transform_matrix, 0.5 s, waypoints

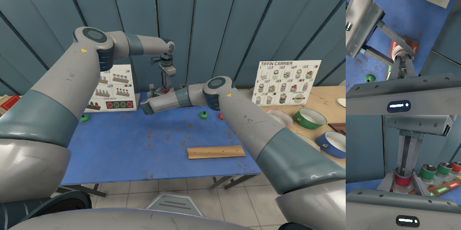R 778 121 125, 94 -23 -23, -24 -97 0, 57. L 775 120 128, 0 0 -100, 81 58 0, 15. Base. Head 7 49. Camera 135 10 601, 65 8 -76, 12 -99 0
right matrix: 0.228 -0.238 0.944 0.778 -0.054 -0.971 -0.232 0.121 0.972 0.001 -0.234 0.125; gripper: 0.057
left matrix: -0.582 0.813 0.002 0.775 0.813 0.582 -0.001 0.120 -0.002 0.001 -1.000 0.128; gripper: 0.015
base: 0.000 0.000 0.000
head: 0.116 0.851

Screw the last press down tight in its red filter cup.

right matrix: 0.230 -0.238 0.944 0.779 -0.055 -0.971 -0.231 0.121 0.972 0.002 -0.237 0.124; gripper: 0.049
left matrix: 0.303 0.953 -0.002 0.774 0.953 -0.303 -0.001 0.119 -0.002 -0.002 -1.000 0.126; gripper: 0.000
